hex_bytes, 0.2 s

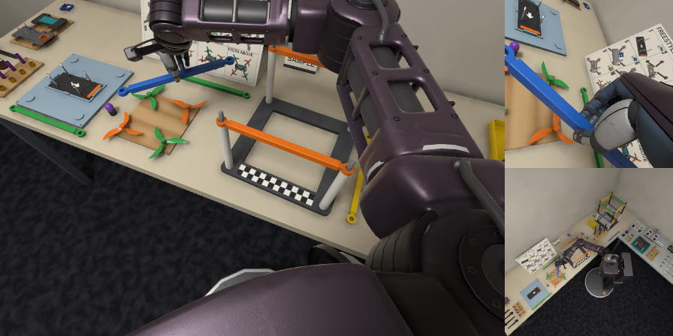R -176 385 461, -1 100 1, -47 -1 88, 9, tips 12 27 104, 17 49 105, 4 49 105, -10 48 102, -23 45 91. Base. Head -23 60. Camera 1325, 0 87 49, 100 0 0

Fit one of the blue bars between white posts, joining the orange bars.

765776660803803740FFF800800800800800800800800800800800800800800800800800800800800
